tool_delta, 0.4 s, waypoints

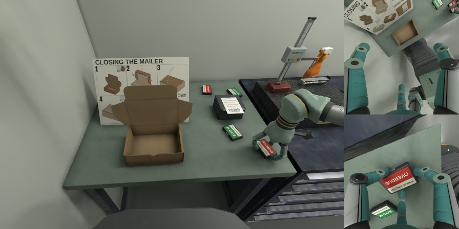R 384 553 373, 0 100 0, -72 0 -70, 61, tips 0 -39 146, 32 19 146, -33 20 146. L -109 28 394, 0 100 0, 100 0 2, 142, tips 0 82 147, 71 -41 147, -71 -41 147. Base. Camera 571, 0 69 72, 100 0 0

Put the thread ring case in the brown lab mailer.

R500502499500500500485t500508498i491495498m509492497 L500500500500500500500
